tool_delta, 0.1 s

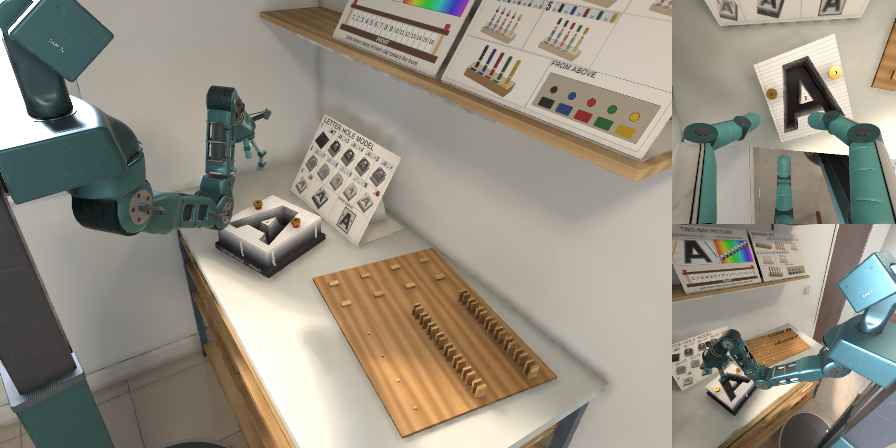R -247 601 1222, 10 98 16, 5 16 -99, 64, tips 0 -40 152, 35 20 152, -35 20 152. Base. Camera 1713, 0 55 83, 100 -1 0

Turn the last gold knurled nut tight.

done
